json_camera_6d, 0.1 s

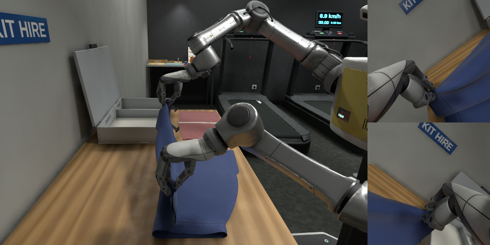R -75 -76 929, -31 90 32, -95 -28 -16, 0, tips 16 37 133, 25 50 134, 6 51 135, -11 51 131. L -38 151 585, -31 90 31, 95 28 15, 0, tips 16 -35 134, 25 -51 135, 3 -51 136, -11 -50 131. Base. Camera 479, 2 -94 -34
{"right": {"position": [-0.075, -0.076, 0.929], "rotation": [0.053, 0.350, -0.935, -0.948, -0.276, -0.158], "gripper": 0.000, "thumb": [0.016, 0.037, 0.133], "index": [0.025, 0.050, 0.134], "middle": [0.006, 0.051, 0.135], "ring": [-0.011, 0.051, 0.131]}, "left": {"position": [-0.038, 0.151, 0.585], "rotation": [-0.047, -0.342, 0.939, 0.948, 0.280, 0.149], "gripper": 0.000, "thumb": [0.016, -0.035, 0.134], "index": [0.025, -0.051, 0.135], "middle": [0.003, -0.051, 0.136], "ring": [-0.011, -0.050, 0.131]}, "base": [0.000, 0.000, 0.000]}

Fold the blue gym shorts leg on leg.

{"right": {"position": [-0.105, -0.081, 0.926], "rotation": [0.055, 0.349, -0.936, -0.953, -0.260, -0.153], "gripper": 0.000, "thumb": [0.019, 0.067, 0.119], "index": [0.020, 0.034, 0.126], "middle": [0.006, 0.041, 0.129], "ring": [-0.011, 0.051, 0.132]}, "left": {"position": [-0.051, 0.148, 0.583], "rotation": [-0.046, -0.342, 0.939, 0.953, 0.266, 0.144], "gripper": 0.000, "thumb": [0.020, -0.068, 0.120], "index": [0.019, -0.034, 0.126], "middle": [0.005, -0.041, 0.130], "ring": [-0.011, -0.052, 0.132]}, "base": [0.000, 0.000, 0.000]}
